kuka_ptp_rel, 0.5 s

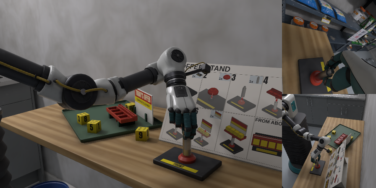R joints 51 19 48 -23 -114 109, 496 -503 102, 1 -1 -100, -67 -74 0, 17, tips 14 30 124, 24 62 125, 6 62 125, -10 43 56, -22 42 51. Torso joints 389. Base. Camera -182 -928 424, 73 64 -25, 65 -76 -4

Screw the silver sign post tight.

PTP_REL {A1 -2.59, A2 0.18, A3 4.47, A4 -0.35, A5 1.10, A6 -5.15}
GRIP(19.5)
SET_thumb({thumb_x -3.2, thumb_y -19.5, thumb_z 5.3})
SET_index({index_x 1.9, index_y 11.4, index_z 3.0})
SET_middle({middle_x 0.6, middle_y 9.4, middle_z 3.5})
